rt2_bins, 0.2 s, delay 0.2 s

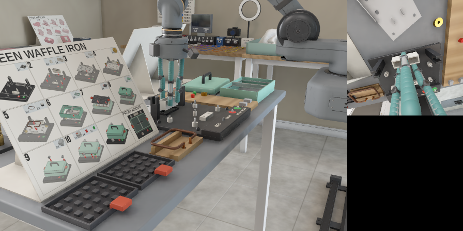R 580 64 60, 3 0 -100, 50 -87 2, 38. Base. Camera 43 1014 355, 46 -83 -31, -88 -48 0

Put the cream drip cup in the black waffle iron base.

0 129 128 126 123 141 129 196 128 128 128
